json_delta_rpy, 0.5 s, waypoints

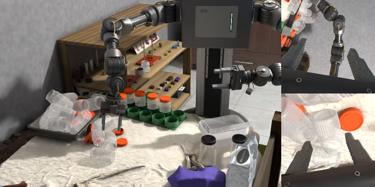R 655 -448 85, 33 -7 -94, -31 93 -18, 61. L 465 12 268, 24 -97 0, 21 5 98, 76. Base. Camera 1963 1 923, -88 -20 -44, -20 98 -5

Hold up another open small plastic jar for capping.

{"right": {"position": {"x": 39.0, "y": 7.0, "z": -37.9}, "rotation": {"roll": 0.0, "pitch": 0.0, "yaw": -0.7}}, "left": {"position": {"x": 0.4, "y": 0.3, "z": -0.3}}}
